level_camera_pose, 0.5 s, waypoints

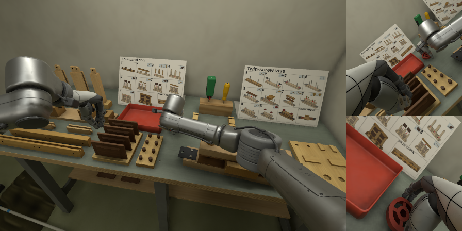R 6 583 672, 0 100 0, 17 0 99, 85, tips 10 0 134, 26 101 136, 7 102 135, -11 43 71. L -250 361 425, 0 100 0, -32 0 -95, 0, tips 18 -45 134, 26 -55 135, 6 -53 135, -11 -45 65. Base. Head -1 37. Camera 1414, 0 61 79, 100 0 0
R501646418500600500517500599085t500500500i500500500m500500500r500500500 L437590356500600500468500405000t500500500i500500500m500500500r500500500 B500500500 E500500

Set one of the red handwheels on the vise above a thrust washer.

R501646418500600500517500599072t500505500i500492500m500490500 Lt500497499i499502499 B500499500 E499500
